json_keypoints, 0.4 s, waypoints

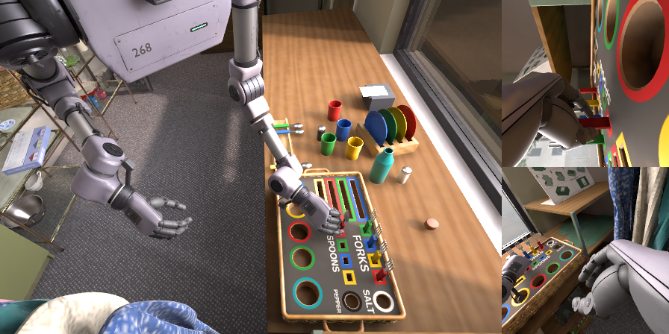R 177 -156 273, 9 72 -69, 96 -25 -14, 26, tips 15 26 125, 22 67 125, 5 67 125, -13 68 122, -33 68 109. L 421 205 102, 59 62 -52, -80 54 -26, 7, tips 15 -31 124, 22 -61 126, 5 -45 63, -12 -43 56, -28 -40 51. Base. Camera 583 -185 851, -54 34 -77, 62 78 -9
{"right": {"points": [165.7, -242.0, 355.8, 154.5, -149.9, 276.2, 198.7, -161.5, 270.0], "thumb": [15.2, 26.0, 124.5], "index": [22.3, 67.4, 125.3], "middle": [5.0, 66.9, 125.4], "ring": [-12.6, 67.8, 121.8], "little": [-32.5, 68.3, 109.5]}, "left": {"points": [350.2, 130.4, 164.5, 409.8, 211.7, 98.0, 431.3, 197.4, 105.1], "thumb": [14.6, -31.3, 124.3], "index": [21.6, -60.7, 125.7], "middle": [5.0, -45.4, 62.7], "ring": [-11.8, -43.2, 55.8], "little": [-27.7, -40.0, 50.9]}, "base": [0.0, 0.0, 0.000]}

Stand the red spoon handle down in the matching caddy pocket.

{"right": {"points": [165.7, -242.0, 355.8, 154.7, -150.0, 276.3, 198.6, -161.5, 270.0], "thumb": [15.3, 25.6, 124.5], "index": [22.3, 67.2, 125.6], "middle": [5.0, 67.2, 125.4], "ring": [-13.0, 67.7, 121.8], "little": [-32.4, 68.4, 109.4]}, "left": {"points": [349.9, 130.2, 164.4, 406.8, 213.3, 97.0, 433.6, 195.4, 105.8], "thumb": [14.8, -26.3, 124.3], "index": [21.7, -65.9, 125.8], "middle": [5.0, -43.4, 69.7], "ring": [-11.8, -41.1, 61.8], "little": [-26.7, -38.0, 55.9]}}
